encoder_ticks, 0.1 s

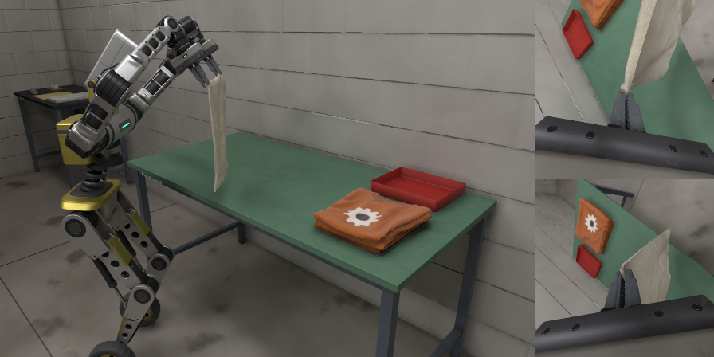R joints 136 28 -85 80 -79 103 -37, 465 -130 1302, 53 0 -85, -85 -1 -53, 4. L joints 134 28 -82 80 99 -105 -36, 465 132 1302, 53 0 -85, -85 0 -53, 2. Torso joints 372. Base. Camera 747 -1543 1506, -5 93 -36, 100 5 -2
3595,2364,1081,2953,1144,3225,1627,4,3575,2366,1112,2957,3169,856,1634,2,372,0,0,2048

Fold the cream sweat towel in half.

3596,2363,1080,2952,1144,3226,1630,0,3576,2368,1112,2959,3169,856,1633,0,372,0,0,1972
